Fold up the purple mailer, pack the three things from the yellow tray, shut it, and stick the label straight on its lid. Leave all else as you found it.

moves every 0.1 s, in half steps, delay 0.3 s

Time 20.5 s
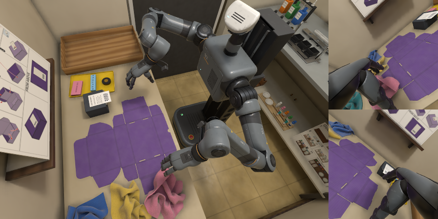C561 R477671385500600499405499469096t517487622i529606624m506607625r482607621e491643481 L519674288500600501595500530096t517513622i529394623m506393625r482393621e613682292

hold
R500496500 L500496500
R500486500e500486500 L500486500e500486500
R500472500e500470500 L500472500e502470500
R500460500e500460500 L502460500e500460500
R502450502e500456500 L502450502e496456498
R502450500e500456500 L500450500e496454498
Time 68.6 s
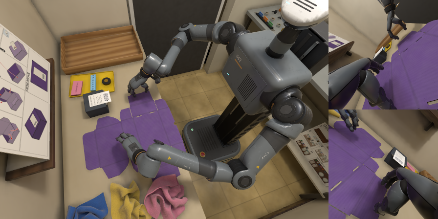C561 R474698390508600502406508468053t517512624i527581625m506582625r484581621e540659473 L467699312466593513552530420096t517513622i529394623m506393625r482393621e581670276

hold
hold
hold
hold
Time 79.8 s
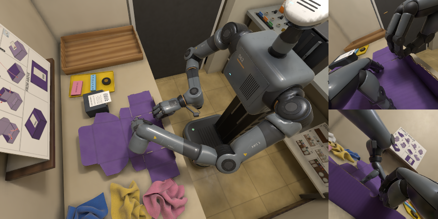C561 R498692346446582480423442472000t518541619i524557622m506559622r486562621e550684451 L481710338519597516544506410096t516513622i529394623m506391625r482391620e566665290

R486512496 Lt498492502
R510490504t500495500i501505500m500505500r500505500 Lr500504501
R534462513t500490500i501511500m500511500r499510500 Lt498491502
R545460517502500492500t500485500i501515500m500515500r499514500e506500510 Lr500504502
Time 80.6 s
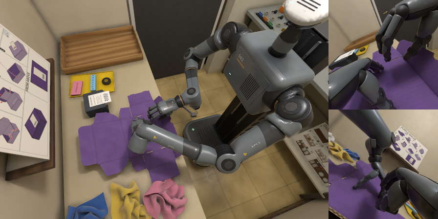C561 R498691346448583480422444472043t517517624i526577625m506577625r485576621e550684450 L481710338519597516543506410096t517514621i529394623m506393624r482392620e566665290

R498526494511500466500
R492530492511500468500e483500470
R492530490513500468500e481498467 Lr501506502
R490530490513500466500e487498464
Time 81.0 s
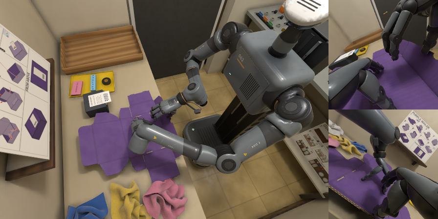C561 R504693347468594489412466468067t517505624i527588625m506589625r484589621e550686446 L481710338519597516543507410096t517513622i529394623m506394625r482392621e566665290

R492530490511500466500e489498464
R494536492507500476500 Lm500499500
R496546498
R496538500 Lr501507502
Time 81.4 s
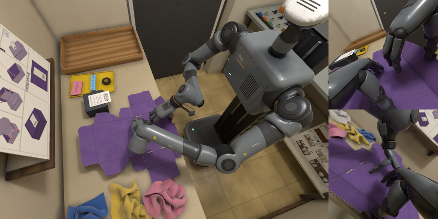C561 R504699346493600498406493466067t517505624i527588625m506589625r484589621e547686439 L481710338519597516543506410096t517513622i529394623m506393625r482392621e566665290

hold
R496508500
hold
hold
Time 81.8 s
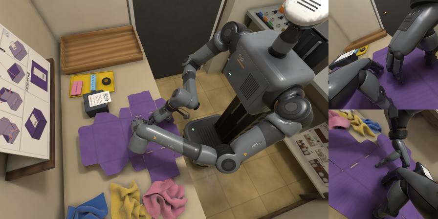C561 R504707345504600501406504465069t517503624i527588625m506589625r484589621e547686436 L481710338519597516543506410096t517513622i529394623m506393625r482392621e566665290

R496508500t501502500
R496512500 Lr501508502
R496514500
Rt501503500
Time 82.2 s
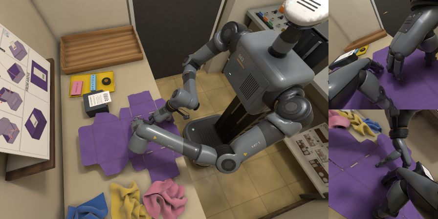C561 R504707345504600501406504465069t517503624i527588625m506589625r484589621e547687436 L481710338519597516543506410096t517513622i529394623m506393625r482392621e566665290

R496512500502500498500
Rt500503500
Lr501509503
R500506502502500500500t500506500i500497500m500496500r500497500
R508486508500500506500t500511500i499491500m500491500r501491500
R518470515496502512500t499513500i499488500m500488500r501489500
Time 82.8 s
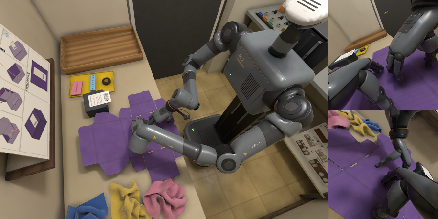C561 R504707345503600501406503465067t517505623i527588625m506589624r484589621e547687437 L481710338519597516543506410096t517513622i529394623m506393625r482392621e566665290

R531474523493502522500t499510500i499489500m500489500r501489500 Lt498491502
R541486529491500528500t500508500i500496500m500498500r501494500
R545490531489500530500t502519496i499490498m500495499r500496500 Lr501509502
R545492531489500530500t503530491i499483496m500491498e534496563
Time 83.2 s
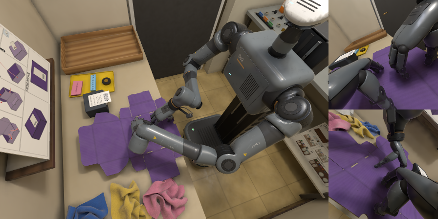C561 R506704347498600499406498466049t517514623i527580625m506580624r484581621e549687439 L481710338519597516543507410096t517513622i529394623m506393625r482393621e566665290

R541498527489500532500t502524492i499484496m500490498 Lt498490503
R537502523489500532500t498484504i501507502m500501501 Lt498489503
R526510515489498530500m500505502
R516518508489498530500
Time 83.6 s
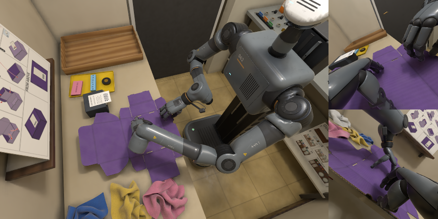C561 R515700353475597491409474468017t518536620i525566623m506572624r485574621e556688452 L481710339519597516543507410096t517514621i529394623m506393625r482393621e566665290

R510522506489500530500t500492501
R506526504489500530500e507492518
R500534500489500530500
R492536496491498528500
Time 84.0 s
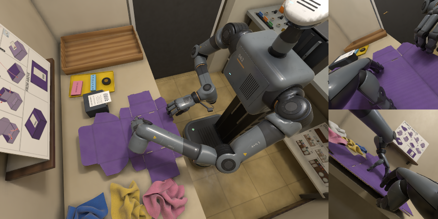C561 R521701357453587483418450471033t517523624i526573625m506572625r485574621e563686461 L481710339519597516543507410096t517513622i529394623m506393625r482393621e566665290

R480522493494498516500
R470508491 Lt499489503
R468504489500500500500
R472498491
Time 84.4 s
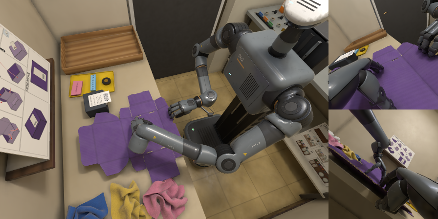C561 R521707357434571477433430476036t517521624i526573625m506573625r485574621e564685463 L481710339519597516543506410096t517513622i529394623m506393625r482393621e566665290

R480480493502500496500
R486470496504500490500t500505500i500495500m500496500r500495500
R486476496505500480500t500506500i499494500m500495500r501494500e490498494
R484484494507500476500i499494500m500495500r501494500 Lr501509502
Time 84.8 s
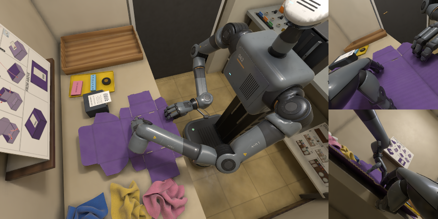C561 R516707355432570476435428477036t517521624i526574625m506573625r485574621e561685462 L481710339519597516543507410096t517513622i529394623m506393625r482393621e566665290

R482482493507500482500t500506499i500497499m500498499r501494499
R478476491504500490500t501514497i499493498m500496499r500495499 Lt498489503
R474474491502500494500t502519494i499491497m500495498
R474476493t502515496i499493498m500497499r500498500
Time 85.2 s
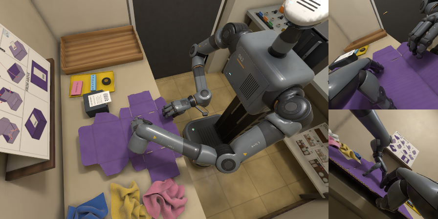C561 R513702354442579479426438474026t517525624i525568625m506568625r486568621e559685461 L481710339519597516543507410096t517513622i529394623m506393625r482393621e566665290

R482486495t499491502i500505502m500502501r500503500
Rt499485504
Rt499485503
Rt499492501i500502500 Lt498490503
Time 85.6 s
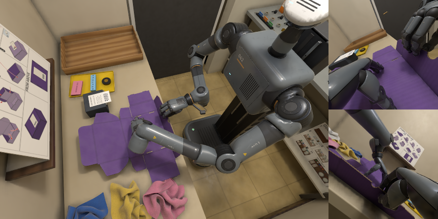C561 R509696352446582481423443472006t518539621i525559622m506564623r486563621e556685458 L481710339519597516543507410096t517512622i529394623m506393625r482393621e566665290

Lr501510503
Rt500501500
R496504498
Rt500504499 Lt498491502
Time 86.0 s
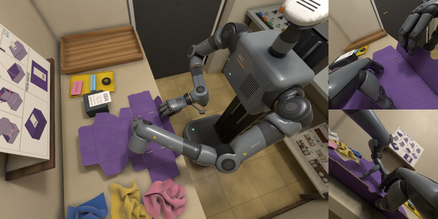C561 R508696352446582481423443472029t517521624i525566625m506567624r486567621e556685458 L481710339519597516543507410096t517512622i529394623m506393625r482393621e566665290

R494504498t500505499
Rt501506499
R496502498t501506499
Rt501506499
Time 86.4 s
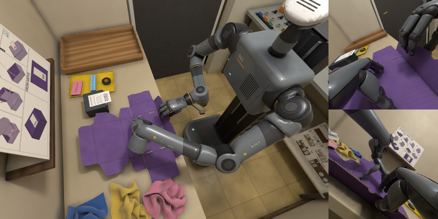C561 R508696352446582481423443472029t516521624i525566624m506567624r486567621e556685458 L481710339519597516543507410096t517513622i529394623m506393625r482393621e566665290

Rt501506499
Rt501506499
Rt501506500
R492500498t501506500
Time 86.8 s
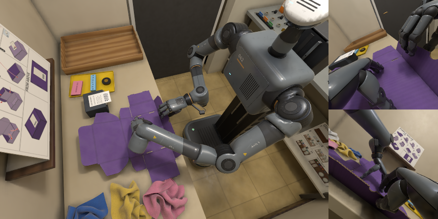C561 R508696352446582481423443472026t516524624i525566624m506567624r486567621e556685458 L481710339519597516543506410096t517513622i529394623m506393625r482393621e566665290

R480492491 Lt499490503
R463486483500502500500 Lr501509502
R455488477e473496477
R453494477e471492479
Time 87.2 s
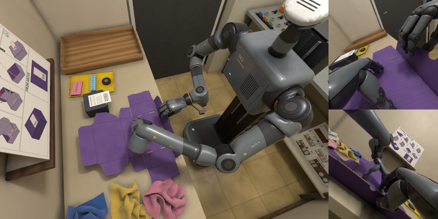C561 R507696352446582481423443472023t517527624i525566624m506567624r486567621e556685457 L481710339519597516543506410096t517513622i529394623m506393625r482393621e566665290

R453504477
R453512477t502506498
R455520479
R459526483t502506498
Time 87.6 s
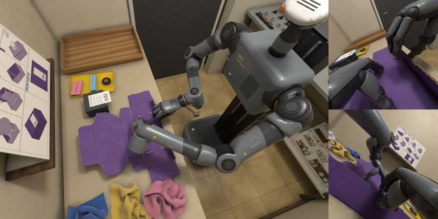C561 R499694347446582481423443473025t516526624i525566624m506567624r486567621e551684453 L481710339519597516543507410096t517512622i529394623m506393625r482393621e566665290

R474522491
R488512498t502502499i500503500m500503500r500503500
R508490504t503495500i501509500m500509500r499509500
R530468511500500498500t503488500i501514500m500514500r499512500e502500510 Lt501492502
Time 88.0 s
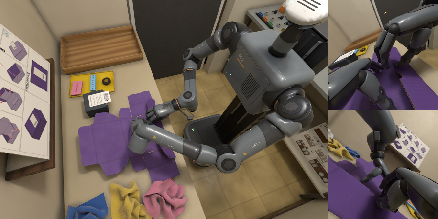C561 R492696344446582481423443473024t516526623i525566624m506567624r486567621e548684448 L481710338519597516543506410096t516512622i529394623m506393625r482393621e566665290

R542470515504500488500t502479500i502516500m500516500r499516500e502500506
R538488513509500478500t501478499i501513500m500513500r499514500
R526504507511500472500t500482499i501508500m500508500 Lt501492502
R514516502511502468500t499494500 Lr501507502
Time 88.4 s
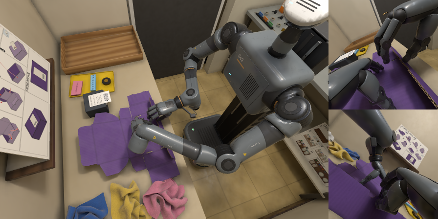C561 R497691345448583481422444472043t518519623i526578625m506578625r485577621e548684449 L481710339519597516543507410096t516512622i529394623m506393625r482394621e566665290

R504524496513502466500t498502501
R496528492513500466500t498505501
R494530490511500466500
R494530490511500468500e485498468
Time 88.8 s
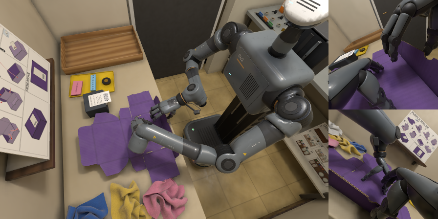C561 R503693347467594488411465469072t518500623i527588625m506588625r484589621e549685447 L481710339519597516543506410096t516513622i529394623m506393625r482394621e566665290

R492530492511500468500t500501500e483496468 Lr501506502
R492530492511500470500e489498468 Lt501492502
R496538494507500480500e500502484
R496544498
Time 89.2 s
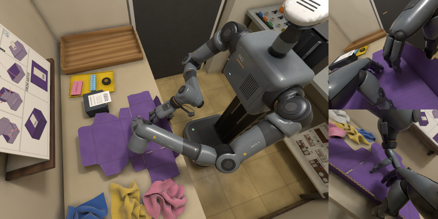C561 R503700345492600497406492466068t517504623i527588625m506589625r484589621e547686439 L481710339519597516543506410096t516513622i529394623m506393625r482394621e566665290

R496530500 Lt502491502
R496512500 Lr501506501
hold
Lr501505501
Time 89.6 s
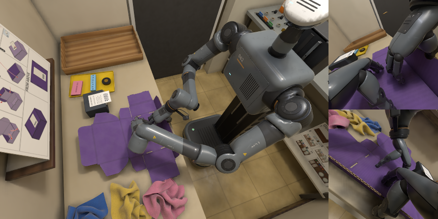C561 R503707344504600501406504466068t517504623i527588625m506588624r484589621e546686436 L481710338519597516543506410096t516512622i529394623m506393625r482394621e566665290

Rt500501500
Rm500501500
R496514500i500501500 Lt502493502
R496516500 Lt502495501
Rt500501501 Lt502496500
Lr501506502
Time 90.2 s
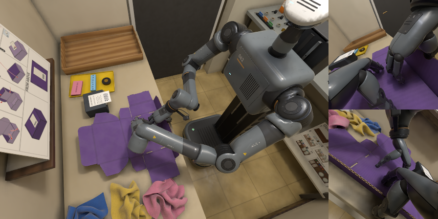C561 R503707344503600501406503466067t517504623i527588625m506588624r484589621e546686436 L481710338519597515542506410096t517512622i529394623m506393625r482393621e566665290

Rm500502501
Ri500502500
Rt500501500
Lt503496501
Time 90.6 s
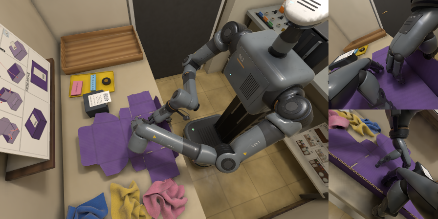C561 R503707344502600500406502466067t517505624i527588625m506588624r484589621e547686436 L481710338519597515542506410096t516512621i529394623m506393625r482393621e566665290

hold
Ri500503501m500503501
hold
Rt500500499
Rt500499499i500504499m500502500r500499500
Rt500504500i500500499m500499500r500500501
Rt500511501i500495500m500497500
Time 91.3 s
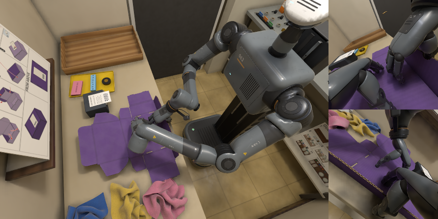C561 R503707344502600500406502466067t517505624i527588625m506589625r484589621e547686436 L481710338519597515542506410096t517513621i529394623m506393625r482393621e566665290

Rt500509500m500495500r501493500
Rt500504500i500496500r501491499
R498516502m500496500r501492499 Lt503496501
Ri500496500m500497500r500495500
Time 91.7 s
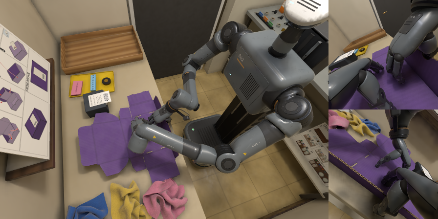C561 R503707344502600500406502466059t517511624i527587625m506588624r484589622e547686436 L481710338519597515542506410096t517513621i529394623m506393625r482393621e566665290

Rm500497500
Rt500499500
Ri500497500r500499500
Rt500499500
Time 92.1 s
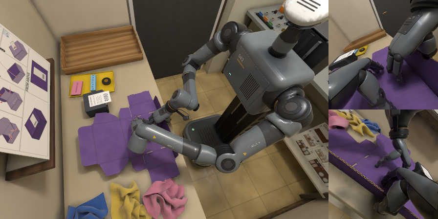C561 R503707344502600500406502466056t517513624i527586625m506584624r485579621e547686436 L481710338519597515542506410096t517513621i529394623m506393625r482393621e566665290

Rt500499500 Lr501505502
hold
Rt500499500
hold
hold
hold
hold
hold
hold
Lt503496501
hold
hold
hold
Lr500504501
hold
hold
hold
hold
hold
hold
hold
hold
Lr500504501
hold
hold
hold
hold
hold
hold
hold
hold
hold
hold
hold
hold
Lr500504501
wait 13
Lr500503501
hold
hold
hold
hold
hold
hold
hold
hold
Lr500503502
hold
hold
hold
hold
